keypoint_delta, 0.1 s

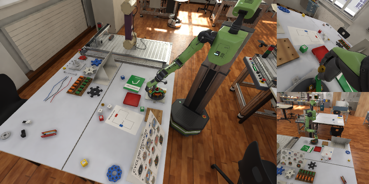R 145 957 880, 0 100 0, -98 -1 -21, 22, tips 15 27 125, 23 64 125, 7 64 126, -10 41 57. Base. Camera 1789, 2 74 67, 100 -3 0

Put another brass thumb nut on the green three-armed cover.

R511502513487500498515501505t501512497i499495499m500493498r500500500 B500500500
